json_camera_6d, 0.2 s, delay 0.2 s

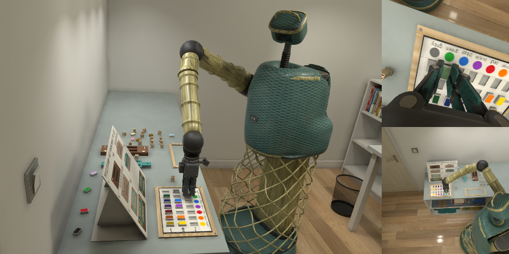R -10 273 1349, -8 92 37, 16 38 -91, 18. Base. Camera 799, 9 -92 -37
{"arm": {"position": [-0.010, 0.273, 1.349], "rotation": [0.984, 0.018, 0.175, 0.155, 0.381, -0.912], "gripper": 0.018}, "base": [0.000, 0.000, 0.000]}

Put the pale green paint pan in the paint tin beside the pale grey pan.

{"arm": {"position": [-0.011, 0.282, 1.352], "rotation": [0.984, 0.018, 0.175, 0.155, 0.381, -0.911], "gripper": 0.000}, "base": [0.000, 0.000, 0.000]}
